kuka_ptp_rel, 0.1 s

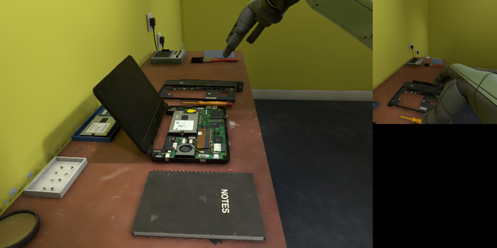R joints -47 -4 121 -19 -68 66, 464 358 190, 15 53 -83, 98 -16 8, 81, tips 20 5 149, 30 103 150, 8 107 150, -13 49 80. Torso joints 689. Camera -289 379 359, 86 13 -49, 13 -99 -4

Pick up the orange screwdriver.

PTP_REL {A1 -0.97, A2 1.57, A3 -2.02, A4 -1.39, A5 -2.29, A6 -1.55}
GRIP(61.7)
SET_thumb({thumb_x 0.0, thumb_y 3.1, thumb_z 0.0})
SET_index({index_x 0.5, index_y -3.3, index_z 0.0})
SET_middle({middle_x 0.0, middle_y -3.4, middle_z 0.0})
